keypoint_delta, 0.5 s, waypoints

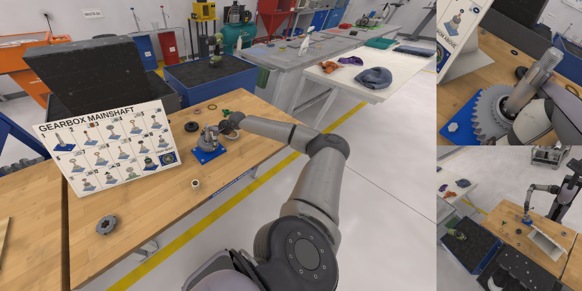R -48 507 472, -32 92 -23, -57 1 82, 81, tips 12 -8 103, 17 100 97, 3 101 99, -11 98 98. Base. Head -35 48. Camera 581, 0 74 67, 100 0 0

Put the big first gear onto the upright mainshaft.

R498511498504500501503501500t504558490i499467507m502479503r503486504 B500500500 E501500
